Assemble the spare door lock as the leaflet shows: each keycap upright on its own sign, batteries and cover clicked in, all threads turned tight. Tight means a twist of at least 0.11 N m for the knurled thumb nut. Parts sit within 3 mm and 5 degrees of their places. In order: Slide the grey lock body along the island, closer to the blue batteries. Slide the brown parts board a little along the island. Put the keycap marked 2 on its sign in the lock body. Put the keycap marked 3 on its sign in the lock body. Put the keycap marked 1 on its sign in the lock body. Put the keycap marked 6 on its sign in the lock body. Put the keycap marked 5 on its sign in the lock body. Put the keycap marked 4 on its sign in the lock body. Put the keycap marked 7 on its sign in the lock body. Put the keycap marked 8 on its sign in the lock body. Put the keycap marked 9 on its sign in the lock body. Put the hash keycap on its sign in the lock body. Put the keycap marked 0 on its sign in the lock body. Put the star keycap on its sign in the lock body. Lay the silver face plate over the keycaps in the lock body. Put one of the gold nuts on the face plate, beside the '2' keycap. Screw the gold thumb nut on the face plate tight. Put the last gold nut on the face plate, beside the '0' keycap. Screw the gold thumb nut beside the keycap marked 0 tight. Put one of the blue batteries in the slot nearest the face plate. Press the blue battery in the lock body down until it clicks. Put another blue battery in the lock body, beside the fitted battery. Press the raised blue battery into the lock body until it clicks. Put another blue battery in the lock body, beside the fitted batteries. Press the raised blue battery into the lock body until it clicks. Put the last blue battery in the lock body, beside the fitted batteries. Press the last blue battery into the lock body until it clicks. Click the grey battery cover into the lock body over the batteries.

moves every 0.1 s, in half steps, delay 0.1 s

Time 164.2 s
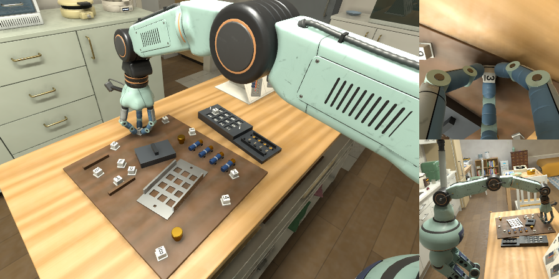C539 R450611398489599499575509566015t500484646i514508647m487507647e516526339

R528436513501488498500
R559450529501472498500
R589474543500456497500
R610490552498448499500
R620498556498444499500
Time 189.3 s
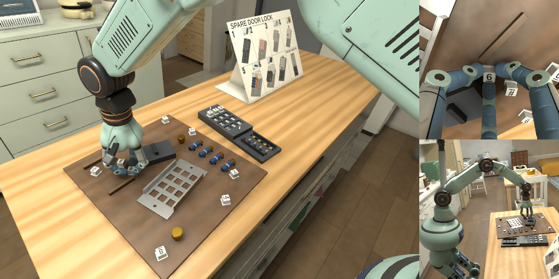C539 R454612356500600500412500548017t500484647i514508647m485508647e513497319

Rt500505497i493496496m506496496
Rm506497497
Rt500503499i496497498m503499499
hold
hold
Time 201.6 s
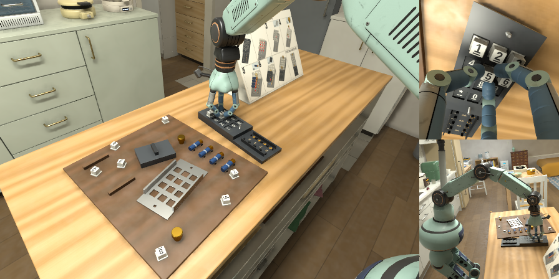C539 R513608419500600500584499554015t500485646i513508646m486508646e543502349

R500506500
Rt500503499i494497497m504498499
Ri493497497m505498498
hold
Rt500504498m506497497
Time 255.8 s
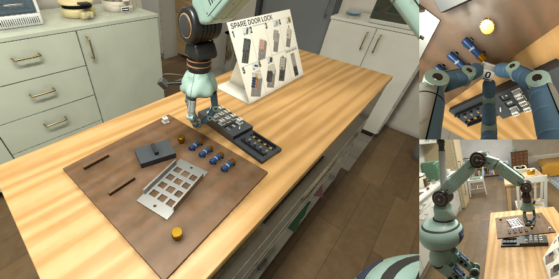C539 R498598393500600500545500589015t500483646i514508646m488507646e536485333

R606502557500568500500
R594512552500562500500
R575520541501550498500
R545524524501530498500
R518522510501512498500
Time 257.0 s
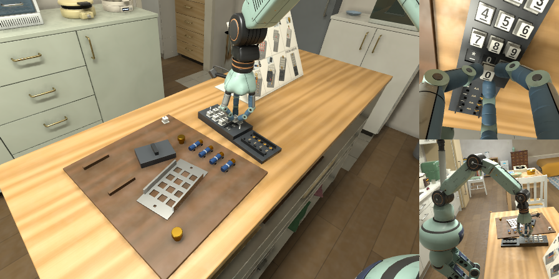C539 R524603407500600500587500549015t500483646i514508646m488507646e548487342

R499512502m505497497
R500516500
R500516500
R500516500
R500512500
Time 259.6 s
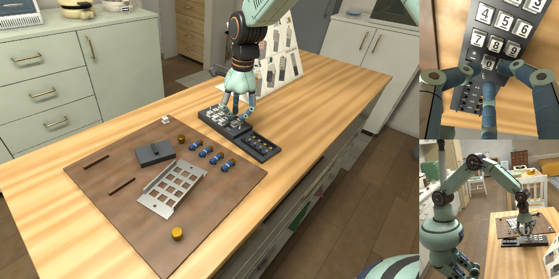C539 R524601407500600501588500548024t500480646i518510647m484509646e548486341

Rm498501500
hold
hold
B500498500
B500491500
B501483499
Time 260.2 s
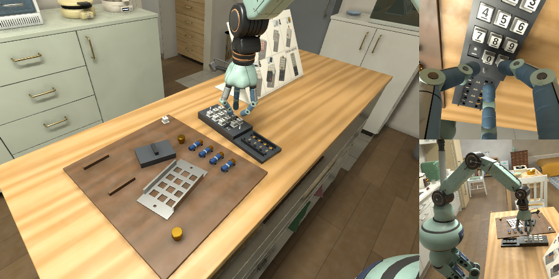C539 R524598407500600500588500548027t500479646i519510647m481510646e549484341

B501476499
B501473499
B501474499
B501480499
B501488500
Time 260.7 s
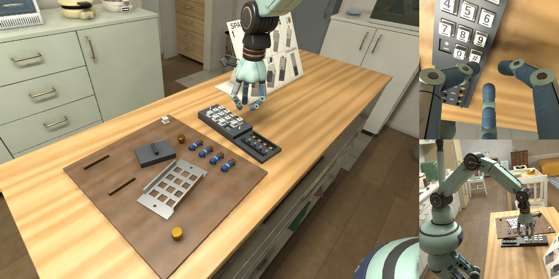C539 R533598416500600500588500548027t500479646i519510647m481510646e558484350

hold
hold
hold
hold
hold
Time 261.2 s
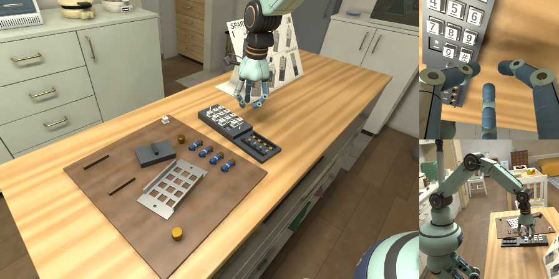C539 R534598418500600500588500548027t500479646i519510647m481510646e559484352

hold
hold
R483500499
R460500498
R426500496502498501500
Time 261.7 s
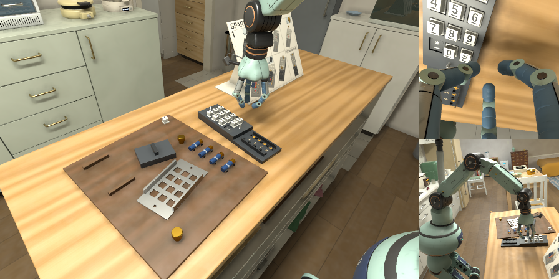C539 R533598418500600500588500547027t500479646i519510647m481510646e559485352

R396500494
R382500495502498501500
R375502495503498503500
R373500493503498503500
R376500493503498503500
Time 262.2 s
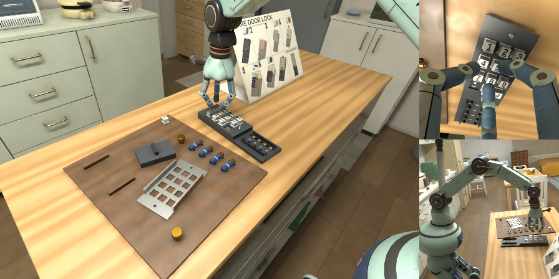C539 R505598417499600502587500549027t500479646i519510647m481511646e546493351

R376502493503498503500
R377504494503498503500
R397516495502498504500
R427530497502498504500
R462532499
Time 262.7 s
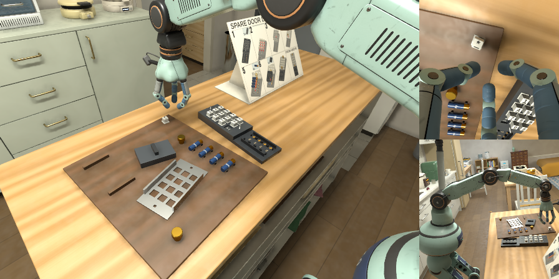C539 R472599415498600504586500551027t500479646i519510647m481511646e531514351

R486526501
R497514500
hold
hold
hold
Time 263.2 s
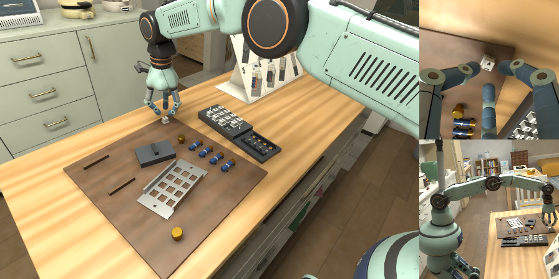C539 R467605415497600504586501551027t500479646i519510647m481511646e528522351

R502506501
R502514501
R500524503
R499530502500502500500
R500526500
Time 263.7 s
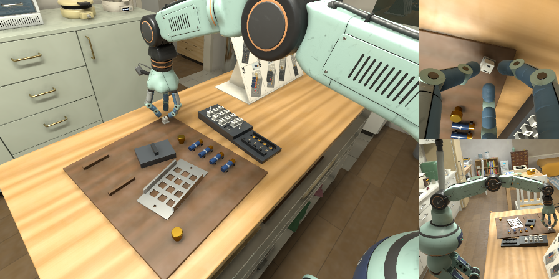C539 R467608415497600504586501551027t500479646i519510647m481511646e528524351

R500516500
R500508500
hold
hold
Rt500504500i495498499m504498500
hold
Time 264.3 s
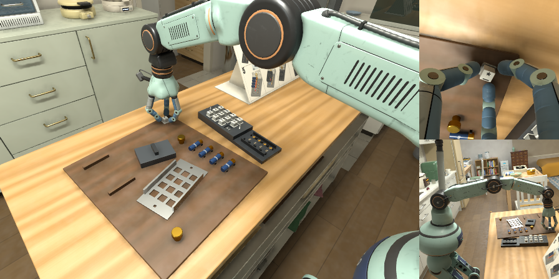C539 R467612415497600504586501550027t500479646i519510647m481511646e527526352

Rt500504500i495498499
Rt500504500i496498500m504498500
Rt500504500m504498500
Rt500499500i501500500m501500500
R502502501t500503498i496498497m504498497
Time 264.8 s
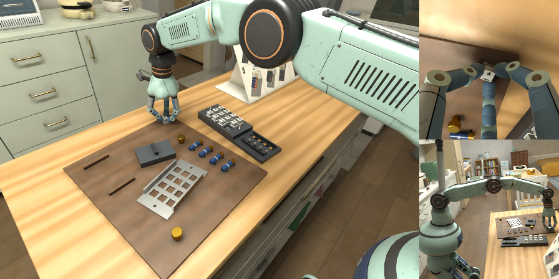C539 R467611415497600504586501550017t500484647i514508647m485508647e527526352

Rt500505497i493496496m506496496
hold
hold
R498486499
R501468498
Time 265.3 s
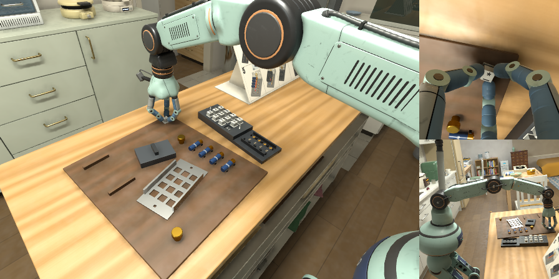C539 R467612415497600504586501550015t500484646i514507646m486508646e527526352

R511448496
R525438495
R556450489
R586472481
R607488474500498500500
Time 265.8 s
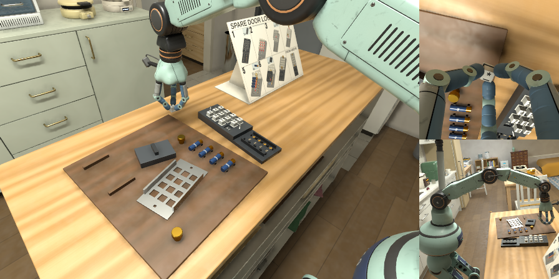C539 R476599413497600505586501550015t500484646i513507646m486508646e532510350

R620496472
R625500469498498499500
R621502470
R606510476498498496500
R588520479
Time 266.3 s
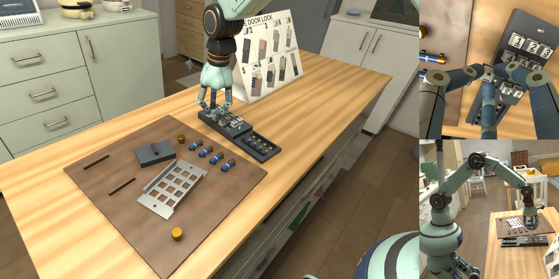C539 R509598406496600505586501551015t500484646i513507646m486508646e548484345

R551526488498498499500
R522524495
R507516498
hold
hold
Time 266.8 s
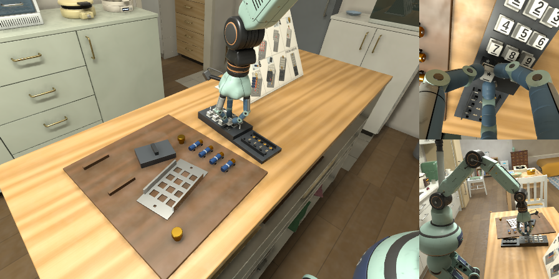C539 R519603403497600504585500553015t500484646i513507646m486508646e552481345

hold
R497504500
R497510500501498498500
R497516500m506498498
R500518500500498500500
R500516500
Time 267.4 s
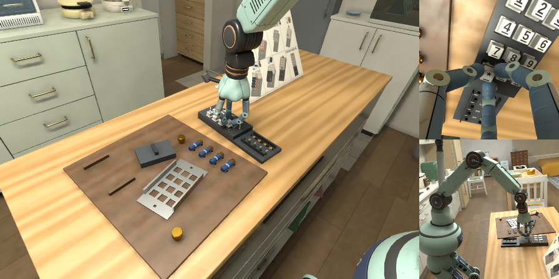C539 R519605403498600505585500553015t500484646i513507646m486508646e551483346

R500514500
hold
hold
hold
R501500498t500503499i495497498m504498498
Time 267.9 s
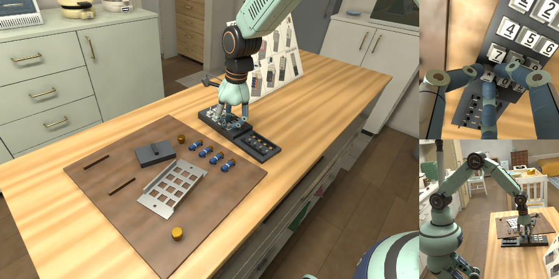C539 R519608403497600505584500554015t500484646i514508646m486508646e551484347

R500500497t500501499i498499499m501499499
Rt500499500i501501500m499501500
R500496497t500497500i503502500m497502500
R501484498t500497500
R500470497t500499500i500500499m499500500
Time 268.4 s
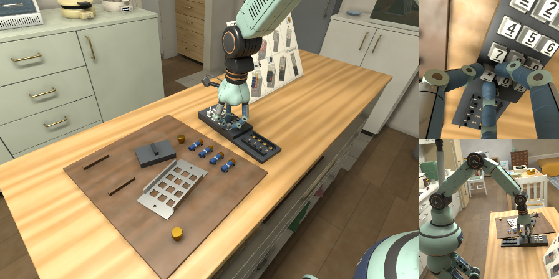C539 R519608403497600505584500554019t500483646i515509646m485509646e551484347

R497458495500496500500t500490500i509505500m491505500
R492452488500488500500t500478501i519511501m481511501
R482470475500472497500t500471501i529517501m472516500
R469488462500458497500t500463500i533519500m467519500
R461498452500448497500t500461500i535520500m466520500
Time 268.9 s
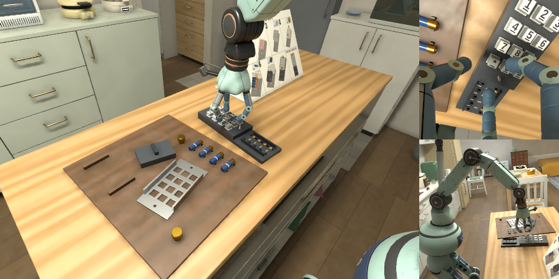C539 R517598400497600505578499563059t500462647i532518647m468518647e552478341

R458500444500440497500t500473499
R458500444498440496500
R457500446498440496500t500496499
R458500444498440499500t500498500
R459500446498440499500
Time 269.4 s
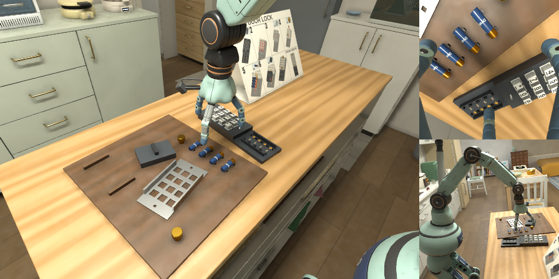C539 R505598385499600503533497594136t500424647i566538647m434538647e547476335

R458500444500440497500
R458500444500442497500
R456500443498440499500
R458500444498440499500
R459500446498440499500
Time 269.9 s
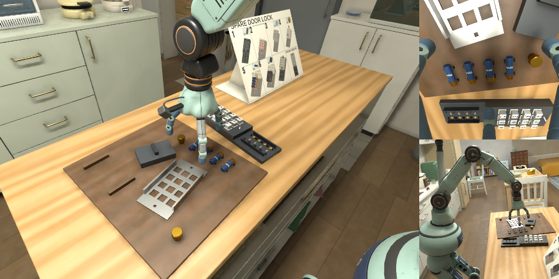C539 R494598369499600502476498597137t500423647i566538647m434538647e542475328

R458500444498438499500
R458500444498440499500
R460504448498444499500
R465514455498452499500
R473526464497462500500
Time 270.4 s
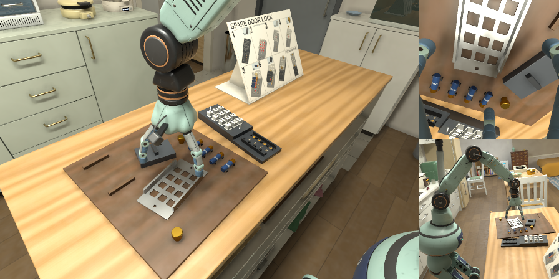C539 R482598354500600501427499568137t500423647i566538647m434538647e537475322

R485528480497478500500
R495524493500492500500
R498514499500498500500
hold
R500500500
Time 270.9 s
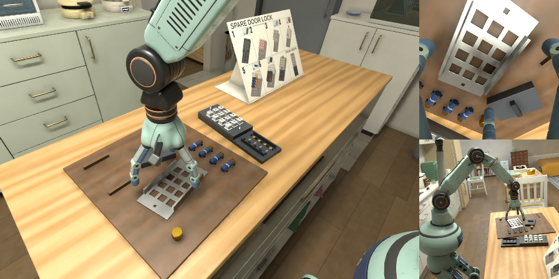C539 R478604349500600500415500552137t500423647i567538647m434538647e532479321

hold
hold
R500506500
R500512500
R497524500
R497532500
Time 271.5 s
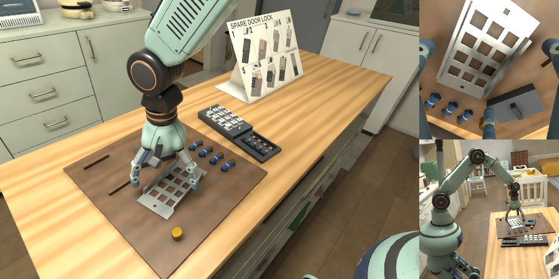C539 R478606349500600500415500553137t500423647i567538647m434538647e532480322

R498530499
R498522499
hold
hold
R500500500
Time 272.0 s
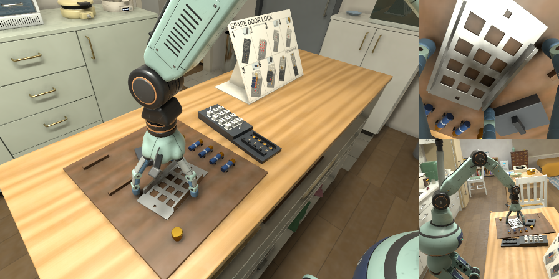C539 R478612349500600500415500553137t500423647i567538647m434538647e529484323

Rt500506500i497498500m503498500
hold
Rt500505500i497498500
Ri497499499m503498499
Rt500502500i497499500
Rt500499500i497499500m503498500
Rt500497500i496498500m504498500
Rm504498500
Ri497498500m504498500
Ri497498500m504497500
Ri496498500m504497500
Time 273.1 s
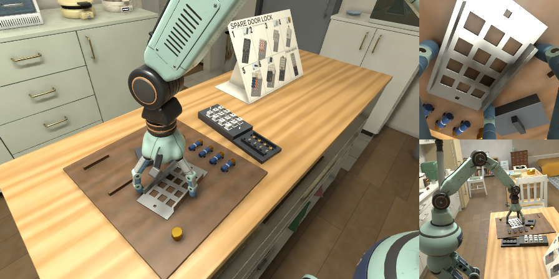C539 R478612349500600500415500553122t500426647i558534647m443533647e529484323

Ri496498500m504497500
Ri496497500m500499500
Ri496497500m499500500
Ri496497500
Ri496497500
Ri496497500
Ri496497500
Ri496497500
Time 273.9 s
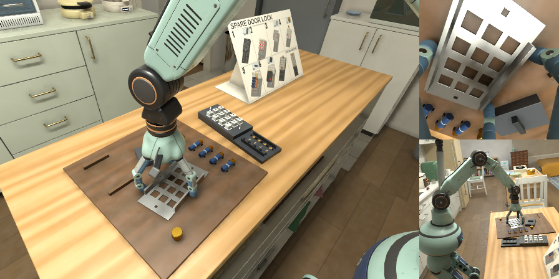C539 R478612349500600500415500553115t500425647i551530646m446531647e529484323

Rt500506500i499499500m502499500
Rt500513501i493495501m509495501
Rt500518501i486490499m516491500
Rt500519501i481487498m519488499
Rt500519501i483486498m514488499
Ri489486499m508488500
